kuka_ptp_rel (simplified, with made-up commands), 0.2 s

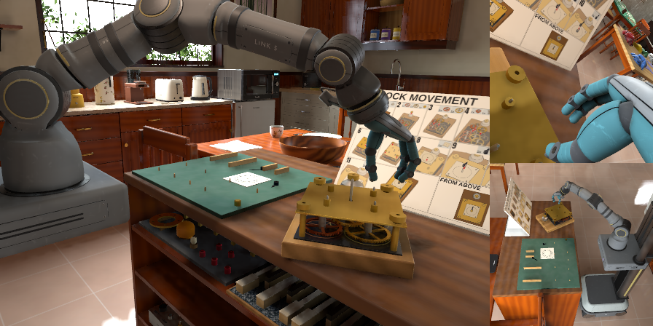R joints 26 54 -43 65 62 43 -44, 484 -446 146, 0 0 -100, 80 -60 0, 35, tips 13 16 105, 20 63 105, 6 63 105. Torso joints 594. Base. Camera -99 -719 323, 65 71 -26, 74 -67 1

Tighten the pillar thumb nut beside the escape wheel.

PTP_REL {A1 0.04, A2 0.24, A3 -0.03, A4 -0.34, A5 -0.05, A6 0.08, A7 0.22}
GRIP(34.4)
SET_base({forward 3.9, left -1.0, turn_left 0.00})
